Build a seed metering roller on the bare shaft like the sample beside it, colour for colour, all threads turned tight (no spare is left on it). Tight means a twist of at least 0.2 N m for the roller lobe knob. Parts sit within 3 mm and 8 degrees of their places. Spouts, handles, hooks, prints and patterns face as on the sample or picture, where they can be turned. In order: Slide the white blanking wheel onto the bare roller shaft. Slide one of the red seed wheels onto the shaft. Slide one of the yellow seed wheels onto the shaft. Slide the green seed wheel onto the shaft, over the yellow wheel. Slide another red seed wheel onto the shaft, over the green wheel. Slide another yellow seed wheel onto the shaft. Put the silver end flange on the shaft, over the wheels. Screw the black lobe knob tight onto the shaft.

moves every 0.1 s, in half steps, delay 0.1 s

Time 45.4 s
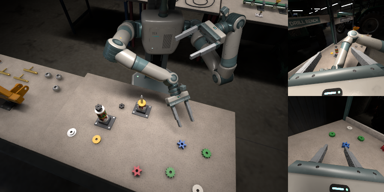C556 R565700329536554424410501457071e467631404 L545615392410526464463499593128e625678407

R577504390495486497500
R574504395493486497500e598548490
R567502407493486497500
R553502420494488499500
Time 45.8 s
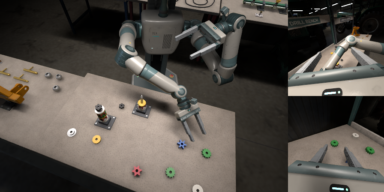C556 R580702308544552427414501449071e483638402 L546615392410526464463499593128e625678407

R539498440496492499500
R527496457496494499500e551538500
R513494475
R504494489
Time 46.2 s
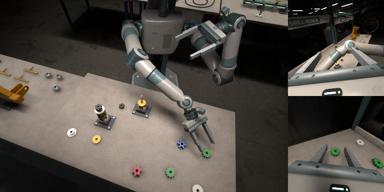C556 R586702300547551428416500445071e493643403 L546615392410526464463499593128e625678407

hold
hold
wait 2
R497498503
R495498503
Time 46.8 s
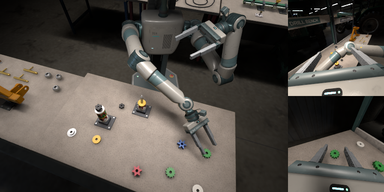C556 R586702299547550427416500445071e493643403 L546615392410526464463499593128e625678407

hold
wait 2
R497498505
hold
hold
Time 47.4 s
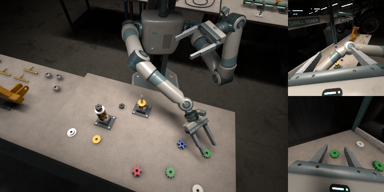C556 R586702299547550427416500445071e493643403 L546615392410526464463499593128e625678407

R503512497
R508528490500500498500e518546496
R511544487e521564495
R507546486e518566496
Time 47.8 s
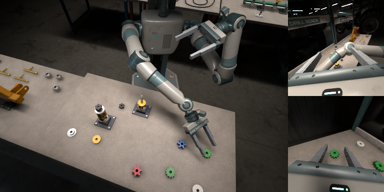C556 R587706298548550428416500445071e494648402 L546615392410526464463499593128e625678407

R505544493
R502540498
R500534502
R498526502
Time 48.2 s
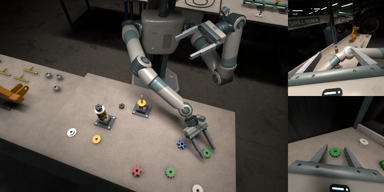C556 R588713296548550428416500445071e496656402 L546615392410526464463499593128e625678407

hold
R499506504
hold
R497498505500500500474
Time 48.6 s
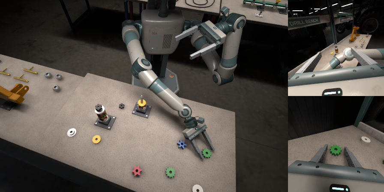C556 R588716296548550427416500445071e497657402 L546615392410526464463499593128e625678407

hold
hold
hold
hold
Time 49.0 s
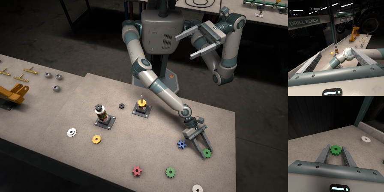C556 R588716296548550428416500445050e496657402 L546615392410526464463499593128e625678407

R499498504500500500494
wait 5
R497476505
R493452506500504500500
R477420516500512500500
R456408533500520500500e455418502
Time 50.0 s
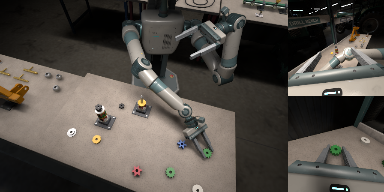C556 R588712296547550427416500446050e495653402 L546615392410526464463499593128e625678407

R432410551500526500500
R410426566500528500500
R398440575500528500500
R394446576500528500500e412432512
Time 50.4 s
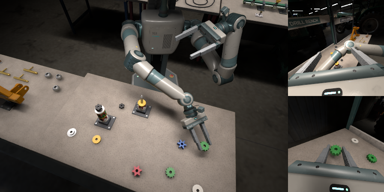C556 R577698304536550421409500459050e481638402 L546615392410526465463499593128e625678407

R395446578502528500500e420434516
R395446578502528500500e429434520
R393448580502528500500e432436524
R393448580500528502500e436438527
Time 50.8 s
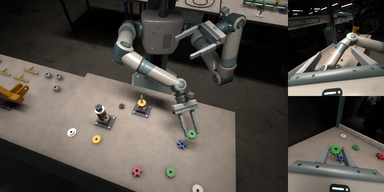C556 R559689317523550416403501474050e467627405 L546615392410526465463499593128e625678407

R393448580500530502500e441442530
R393448580502530502500e444444531
R393450580502530500500e446444535
R393448578502528500500e447446537
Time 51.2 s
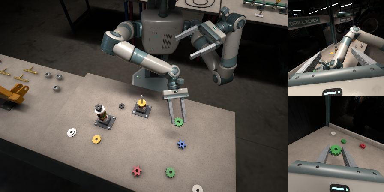C556 R542680330509550414401501490050e457616411 L545615392410526465463499593128e625678407

R393450580500528502500e449448538
R393450580502530502500e450450540
R392456582502530502500e452454540
R390464583502530502500e452460540
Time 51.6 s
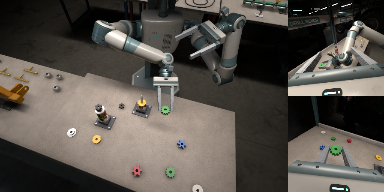C556 R522671345494550414400501508050e448607418 L545615392410526465463499593128e625679407

R392478584500528502500e453470535
R396490581500528502500e456478533
R407500571500524502500e463486525
R423506559502522502500e472492519
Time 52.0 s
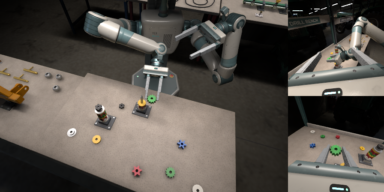C556 R507668357482550415402501521050e440602424 L545615392410526465463499593128e625679407

R444508544502516500500e480498511
R462506531502512500500
hold
R490500509
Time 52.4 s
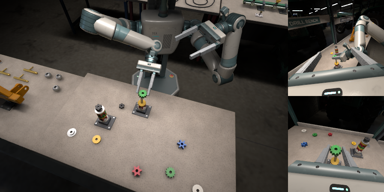C556 R497669364475550417404501530050e436602426 L545615392410526464463499593128e625679407

hold
hold
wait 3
R502498502
hold
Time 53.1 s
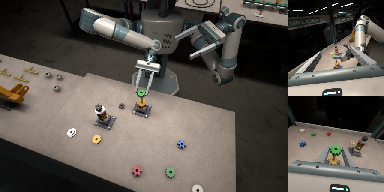C556 R497669364474551418405500530050e436602426 L545615392410526464463499593128e625679407

R502498502
hold
hold
R500510502498500500500
R500522502
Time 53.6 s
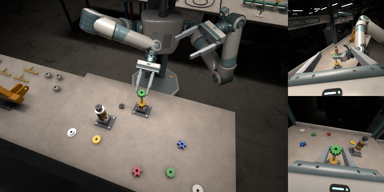C556 R497669364474550418405500530050e437602426 L545615392410526464463499593128e625679407

R500530502
R498530502
R498530502
R498530502e509518484
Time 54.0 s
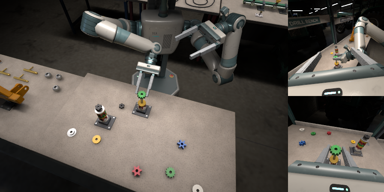C556 R497675364474550417405500530050e438605423 L545615392410526464463499593128e625679407

R500540502e512522481
R500550502e513528476
R500562500e514538470
R498564502
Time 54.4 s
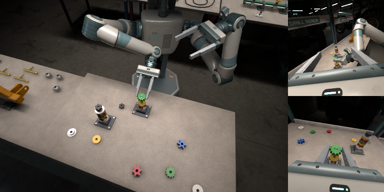C556 R497682364474550417405500530050e440609420 L545615392410526464463499593128e625679407

R500556502
R500540502
R500522502
R500510502500498500521
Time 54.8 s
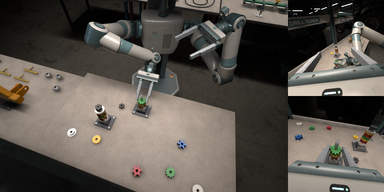C556 R497691364474550417405500530050e441615416 L545615392410526464463499593128e625679407

hold
hold
hold
hold
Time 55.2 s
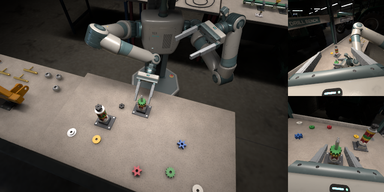C556 R497692364475550417404500530071e441615416 L545615392410526464463499593128e625679407

hold
R499474506
R503446512e499466521
R504408518e491442539
R506386519e489430550
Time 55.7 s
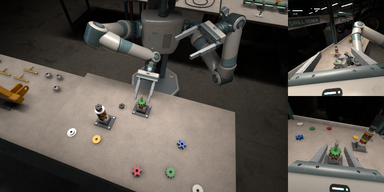C556 R497685366474550417404500530071e440610419 L545615392410526464463499593128e625678407

R504380499500498500500e477438552
R503394469500494500500e469456544
R498434427502490500500e464492523
R491474391502486500500e464524502
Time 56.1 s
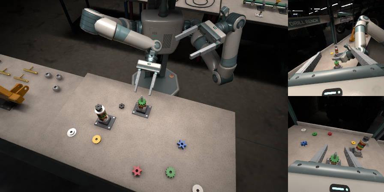C556 R498666359477551417404500526071e436601427 L545615393410526464463499593128e625679407

R489510371502484500500e467548483
R488532365502484500500e473560473
R488546369502482502500e480566468
R487556374502482500500e486568466
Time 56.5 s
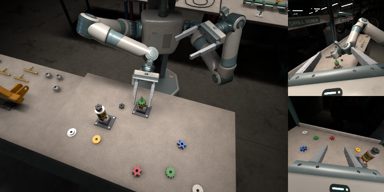C556 R496672337485552416402499517071e431609424 L545615392410526464463499593128e625679407

R488560376500482500500e492568465
R488564376500482500500e500570463
R490564375500482500500e508570461
R488566376502482500500e513572460
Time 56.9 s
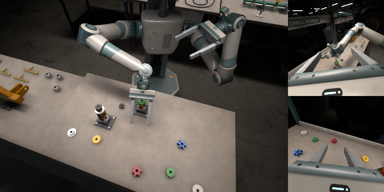C556 R494681318492553416400499509071e430620418 L545615392410526464463499593128e625678407

R490564375502482500500e522570460
R488564378502484500500e532568460
R491564379502484500500e540570460
R492562385500484500500e548572458
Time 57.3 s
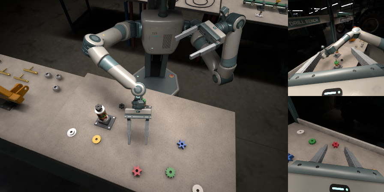C556 R492691297500555417400499500071e435630412 L545615392410526464463499593128e625678407

R491554397500486500500e551568462
R492546413500488500500e550560468
R495534435500490500500
R498524455
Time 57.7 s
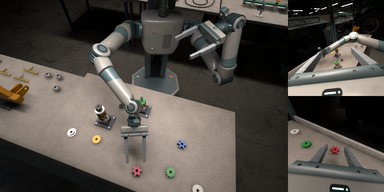C556 R491700281506556417400499492071e442639406 L545615392410526464463499593128e625678407

R500514475
hold
hold
hold
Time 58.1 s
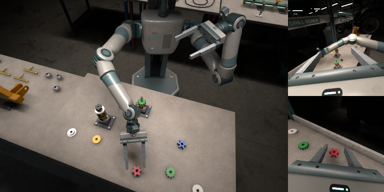C556 R491702277507556417400499491071e445642405 L545615392410526464463499593128e625678407

hold
R503514495500498500500
R505528487500498498500
R506544482
R507548484
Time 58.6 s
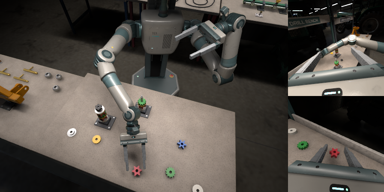C556 R492707275508556417401500490071e447646404 L545615392410526464463499593128e625678407

R504546489500500500500
R503542495
R502534500
R500526502
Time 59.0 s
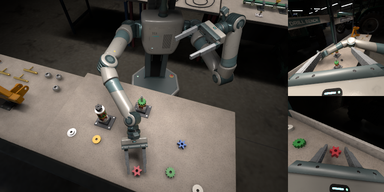C556 R492714273508556418401500490071e449652403 L545615392410526464463499593128e625678407

R498514502
hold
hold
R501498504500500500474
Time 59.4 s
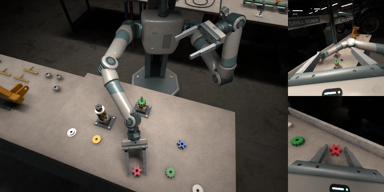C556 R492716273508556418401500490071e450653402 L545615392410526464463499593128e625678407

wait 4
R499498504500500500494
hold
hold
hold
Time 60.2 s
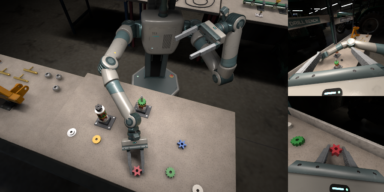C556 R492716273508556418401500490050e449653402 L545615392410526464463499593128e625678407

hold
hold
R499498504
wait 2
R499474504e508482500
R500446508
R500414527500506500500
R502398553500512500500
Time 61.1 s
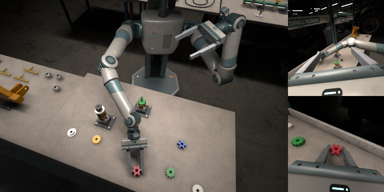C556 R492711274508556418400500490050e448647403 L545615392410526464463499593128e625678407

R503404585500514500500
R504416608500516500500e446420535
R505428622500516500500e447424539
R506432626500516500500e456428539
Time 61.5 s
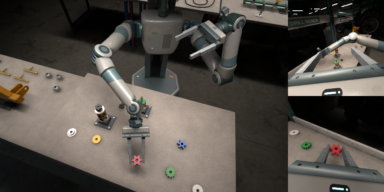C556 R492696287501556417400500498050e439633409 L545615392410526465463499593128e625678407

R507432628502516500500e464430539
R507432628502516500500e472432539
R507432628502516500500e478434538
R505434628502516500500e484434539
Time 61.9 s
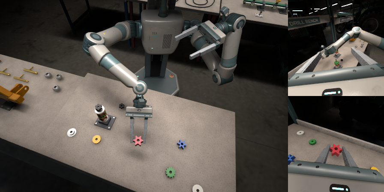C556 R494684308494556417400501507050e433621416 L545615392410526465463499593128e625679407

R507434628502516500500e490436537
R507434628500516502500e496436538
R507440630500516502500e502438536
R508448632500516502500e508440535
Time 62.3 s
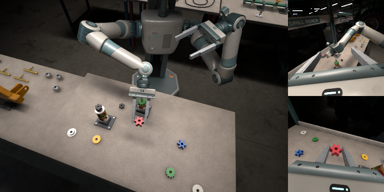C556 R495672332486555418401500517050e431610423 L545615392410526465463499593128e625679407

R506464634502516500500e513446530
R506478632502516500500e518454525
R506492618502514500500e520466516
R506502599502512502500e522476507
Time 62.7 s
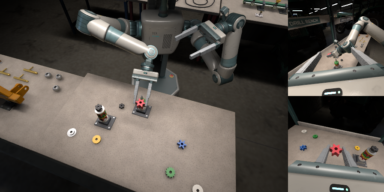C556 R496668352480556419403501525050e433601429 L545615392410526465463499593128e625679407

R504506573502510502500e521484501
R503506551e518490500
R500502529500504500500
hold
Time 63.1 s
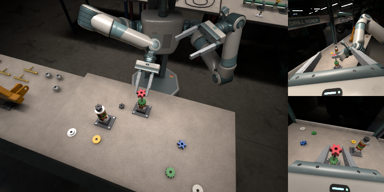C556 R497669363476556421404500529050e435599429 L545615392410526465463499593128e625679407

hold
hold
R500498502
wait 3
R502498502
hold
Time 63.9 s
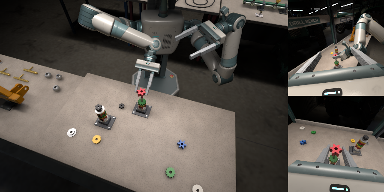C556 R497669364475556421405500530050e436599429 L545615392410526464463499593128e625679407

hold
hold
hold
R500510500
R500520498
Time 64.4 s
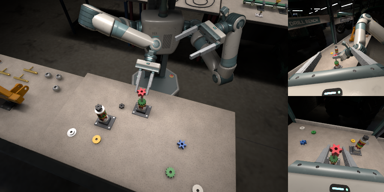C556 R497669364475556421405500530050e436599429 L545615392410526464463499593128e625679407

R500528498
R498528500
R498528502
R498528502
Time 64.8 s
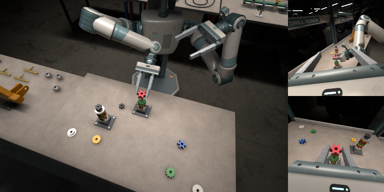C556 R497674364475556421405500530050e436602426 L545615392410526464463499593128e625679407

R500530502e511516483
R500532502e512516483
R500544502e514522478
R500552500
